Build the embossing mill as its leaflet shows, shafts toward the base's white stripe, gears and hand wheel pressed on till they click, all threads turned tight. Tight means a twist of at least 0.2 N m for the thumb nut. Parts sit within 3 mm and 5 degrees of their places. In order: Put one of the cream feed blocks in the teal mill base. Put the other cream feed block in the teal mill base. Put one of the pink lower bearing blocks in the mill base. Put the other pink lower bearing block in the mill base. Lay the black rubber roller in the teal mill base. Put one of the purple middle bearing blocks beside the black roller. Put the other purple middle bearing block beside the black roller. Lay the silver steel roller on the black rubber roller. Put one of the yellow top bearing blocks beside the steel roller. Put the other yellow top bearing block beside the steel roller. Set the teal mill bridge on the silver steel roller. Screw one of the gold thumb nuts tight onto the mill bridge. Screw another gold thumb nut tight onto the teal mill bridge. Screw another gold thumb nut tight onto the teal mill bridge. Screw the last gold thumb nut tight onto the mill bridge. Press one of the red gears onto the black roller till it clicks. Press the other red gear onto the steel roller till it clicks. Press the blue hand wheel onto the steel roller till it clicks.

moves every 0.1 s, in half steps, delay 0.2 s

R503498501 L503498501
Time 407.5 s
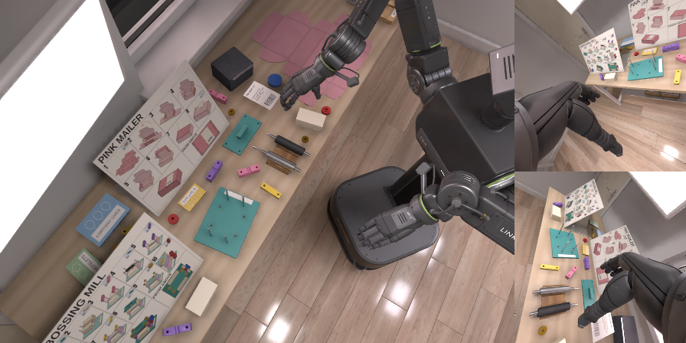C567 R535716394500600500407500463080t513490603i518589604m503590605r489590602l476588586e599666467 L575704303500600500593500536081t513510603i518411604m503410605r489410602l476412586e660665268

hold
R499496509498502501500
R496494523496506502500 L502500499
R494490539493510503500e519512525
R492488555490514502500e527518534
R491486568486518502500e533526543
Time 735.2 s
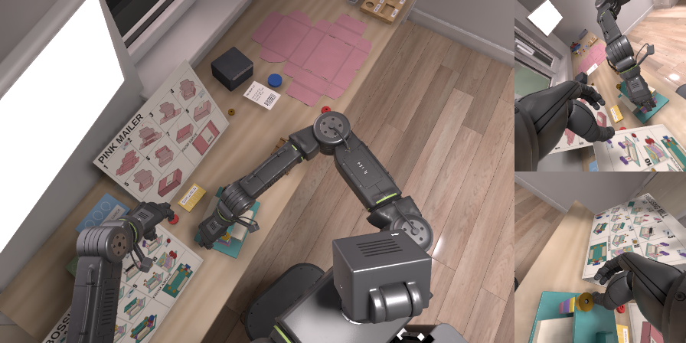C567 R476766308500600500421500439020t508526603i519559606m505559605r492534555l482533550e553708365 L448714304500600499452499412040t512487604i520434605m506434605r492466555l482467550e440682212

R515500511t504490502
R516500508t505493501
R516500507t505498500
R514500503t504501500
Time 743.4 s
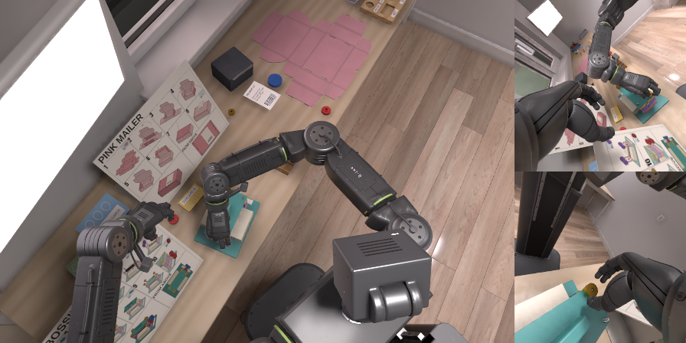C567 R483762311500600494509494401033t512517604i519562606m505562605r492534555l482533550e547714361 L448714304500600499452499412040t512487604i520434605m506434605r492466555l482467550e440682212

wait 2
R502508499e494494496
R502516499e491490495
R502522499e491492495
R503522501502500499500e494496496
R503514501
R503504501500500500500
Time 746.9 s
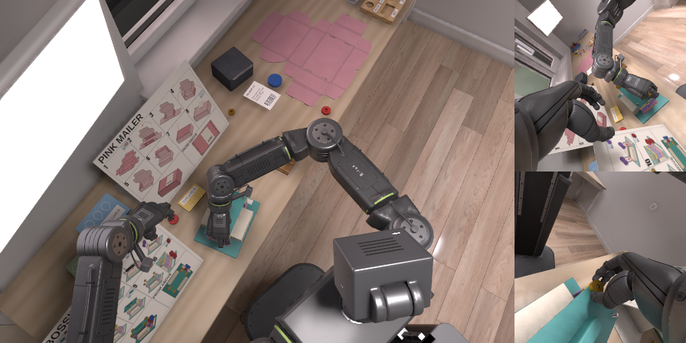C567 R483766311500600494493494400015t511526604i522553605m505555605r492535547l482535543e549712362 L448714304500600499452499412040t512487604i520434605m506434605r492466555l482467550e440681212

R502498499500540500500t508527489i497485495m500485494
R502498499500540500500t509530486i497483493m499483492r500501500
R501498502500540500500t510531485
R500498500498538501500t511531485
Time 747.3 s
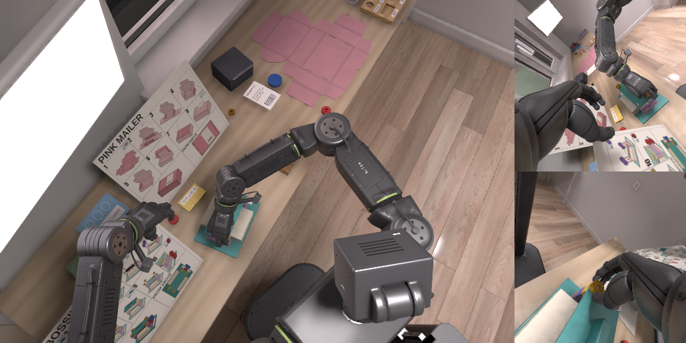C567 R483766311499600494469494405015t508526604i521552605m506555605r491536547l482535543e554710365 L448714304500600500452499412040t512487604i520434605m506434605r492466555l482467550e440682212

R500498500499528503500t513531485i495484493m500483492
hold
hold
R500498500500502500500
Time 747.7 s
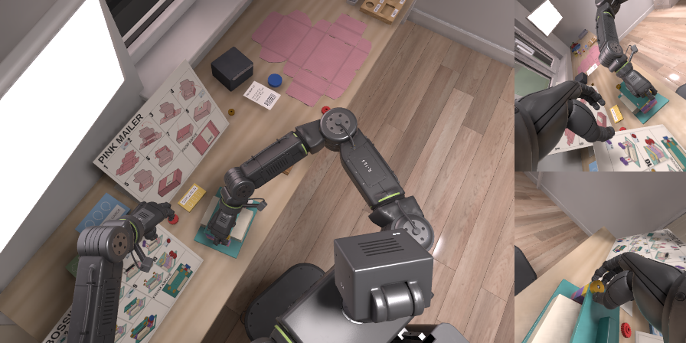C567 R483766311497600494451494413013t507527603i522552605m503554605r491536547l482535543e557707367 L448714304500600499452499412040t512487604i520434605m506434605r492466555l482467550e440682212

Rt514531485i495483493
R501498502500502500500
R501498502500512500500
R500498500500522500500
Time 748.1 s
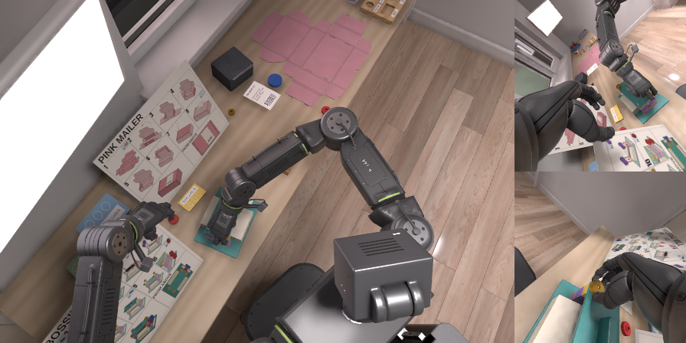C567 R483766311497600494450494414014t508526604i521552605m503554605r491536547l482535543e558706367 L448714304500600499452499412040t512487604i520434605m506434605r492466555l482467550e440682212

hold
Rt513532484i496481492
R501498502500504500500
hold
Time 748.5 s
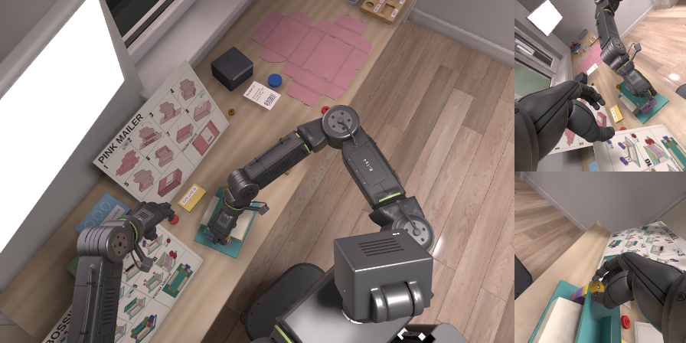C567 R483766311497600495443494418014t509526604i521552605m503554605r491536547l482535543e558704367 L448714304500600499452499412040t512487604i520434605m506434605r492466555l482467550e440682212

Rt513532484i493481491
R504498498501504502500i492480490
R504498498501512502500
R504498498500520500500
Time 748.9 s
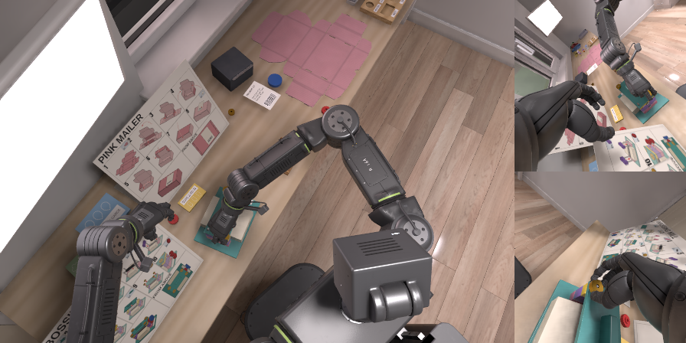C567 R483766311497600495442494419013t511526604i524551605m503553605r491536547l482535543e558704368 L448714304500600499452499412040t512487604i520434605m506434605r492466555l482467550e440682212

R504498498500518500500
hold
Rt515532483i492480490
R502498499500502500500
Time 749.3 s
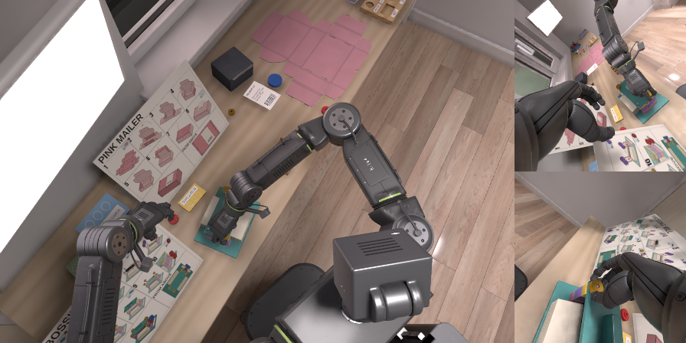C567 R483766311496600495435494424013t510526604i525550605m503553605r491536547l482535543e559701368 L448714304500600499452499412040t512487604i520434605m506434605r492466555l482467550e440682212

Ri493480491
R501498502500504500500i496480491
R503498501500514500500
R503498501500522500500e495464493
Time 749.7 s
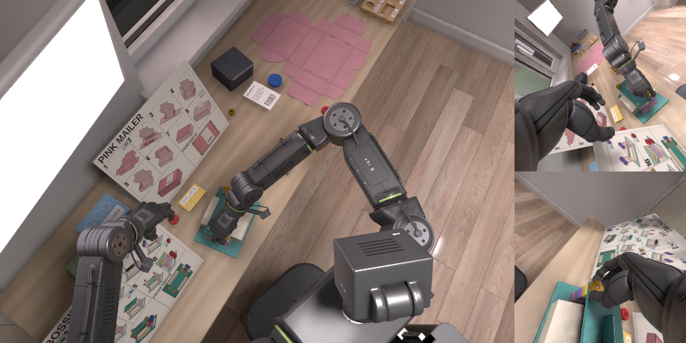C567 R483766311496600495434494425014t514526604i522553605m503553605r491536547l482535543e558700367 L448714304500600499452499412040t512487604i520434605m506434605r492466555l482467550e440682212

R506498498500518500500t506532484i504481493m502488493
hold
Rt504532485i503480493m501489495
Ri499478492
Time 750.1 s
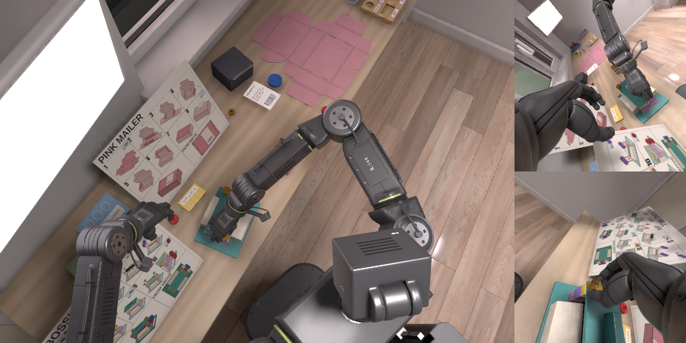C567 R482766311496600496428494431015t517526604i516556606m505552604r491536547l482535543e558696367 L448714304500600499452499412040t512487604i520434605m506434605r492466555l482467550e440682212

hold
R506498498t503531485i498477491
R504498498
hold
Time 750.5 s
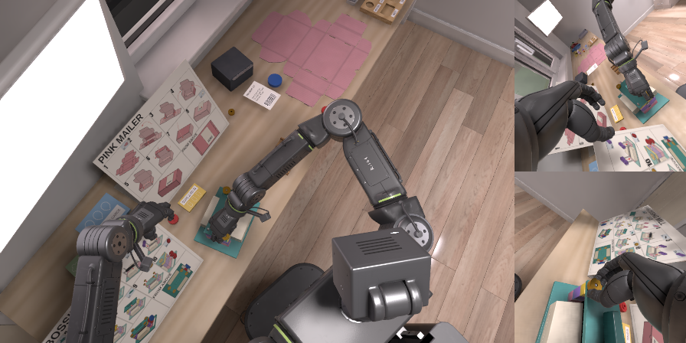C567 R482766311495600496427494432015t517526604i519556606m506552605r491536547l482535543e558695367 L448714304500600499452499412040t512487604i520434605m506434605r492466555l482467550e440682212

Rt502531485i492476489m499489495
hold
hold
hold
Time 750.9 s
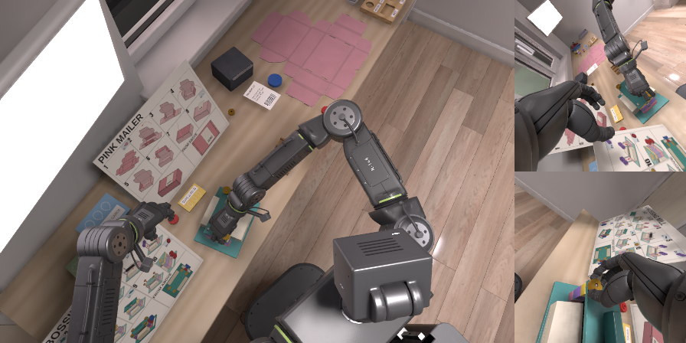C567 R482766311496600496427494432014t516526604i524553605m505552605r491536547l482535543e558695367 L448714304500600499452499412040t512487604i520434605m506434605r492466555l482467550e440682212

Rm500487494
Rt502521492i495484494m500491496
Rt500505499i498496499m500498499
Rt500499500i500501500m500501500
Rt500499500i500501500m500502500
Rt500499500i500501500m500502500
Rt500498500i500502500m500502500
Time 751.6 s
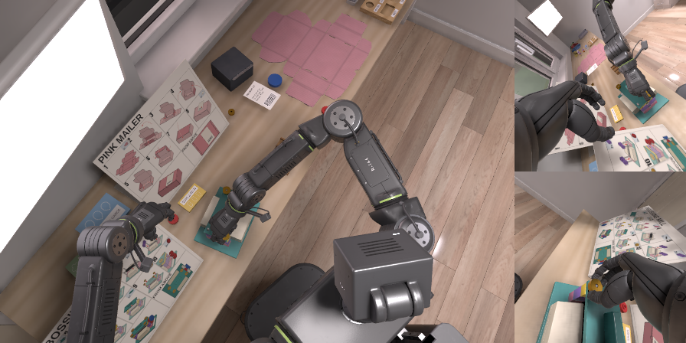C567 R482766311496600496427494432018t515524605i524556606m504554605r491536547l482535543e558696367 L448714304500600499452499412040t512487604i520434605m506434605r492466555l482467550e440682212

Rt499494499i499505499m500506500r500500501l500500501
Rt498492500i498508499m500508500r500500503l501498502
Rt498494500i497505499m501506500r500499503l500498504
Ri497502500r500498505l500499503
Rr500499503
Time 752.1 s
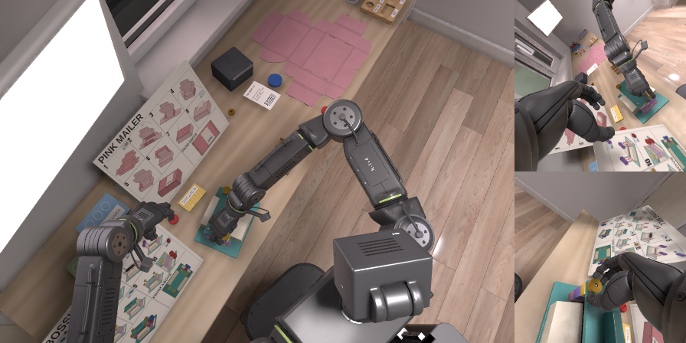C567 R482766311496600496427494432029t514519604i523561605m505560605r492536548l482534544e558695367 L448714304500600499452499412040t512487604i520434605m506434605r492466555l482467550e440682212

Rt499500500r500500503l500500501
Rr500500502l500500501
Rl500500501
Rr500500501l501500501
Rr500500501l501500501
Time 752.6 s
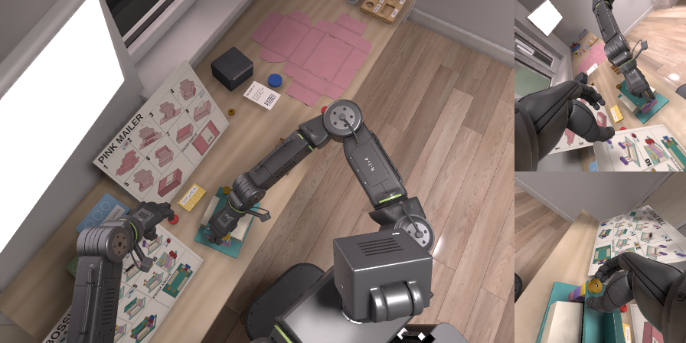C567 R482766311496600496427494432034t513516604i520563605m505563605r492535554l482533547e558695367 L448714304500600499452499412040t512487604i520434605m506434605r492466555l482467550e440682212

R504500498500496500500l500500501
R506500498500480500500r500499501l500500502
R506500498500462500500
R506500498500444500500
R504498498498432501500
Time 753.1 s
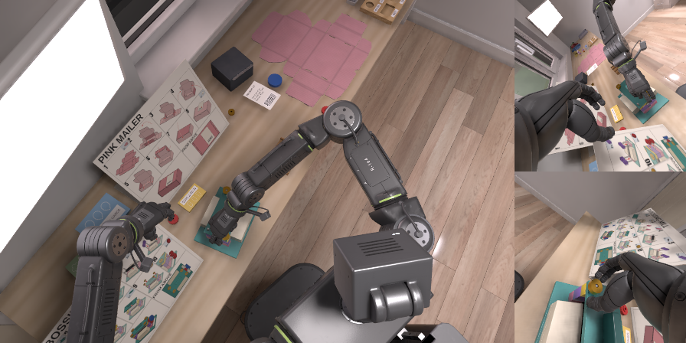C567 R483766311496600496432494427034t513516604i520563605m505563605r492534555l482533549e558697367 L448714304500600499452499412040t512487604i520434605m506434605r492466555l482467550e440682212

R502498499498426501500e470556484
R502498499498428501500
R502498499500440500500
R502500499500454500500
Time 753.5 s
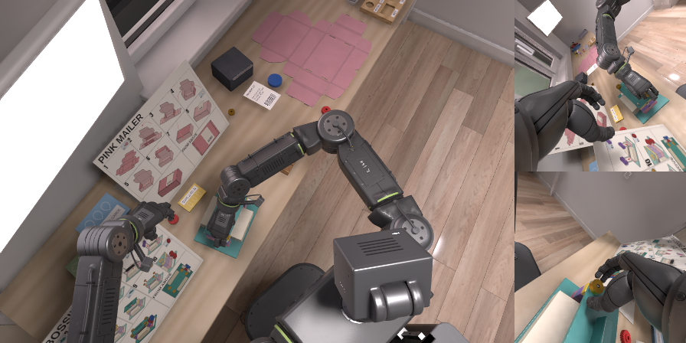C567 R483766311498600494466494406034t513516604i520563605m506563605r492534556l482533550e556709366 L448714304500600499452499412040t512487604i520434605m506434605r492466555l482467550e440682212

R502500499501474502500
hold
hold
R502498499500500500500
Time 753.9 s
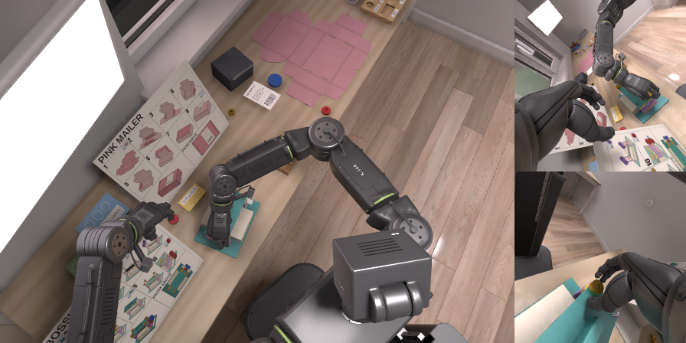C567 R483766311499600494492494401034t513516604i520563605m506563605r492534556l482533550e550713363 L448714304500600499452499412040t512487604i520434605m506434605r492466555l482467550e440682212

hold
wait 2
Rt500504500i500496500m500496500
Rt500505500i500495500m500495500
Rt500505500i500495500m500495500
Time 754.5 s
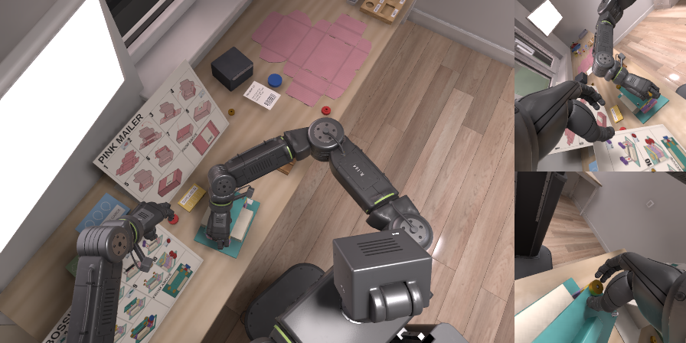C567 R483766311500600494492494401034t513516604i520563605m506563605r492534556l482533550e550713363 L448714304500600499452499412040t512487604i520434605m506434605r492466555l482467550e440682212

Rt500504500i500495500m500495500
Rt500504500i500495500m500495500
Rt500504500i500495500m500499500
Rt500504500i500501500
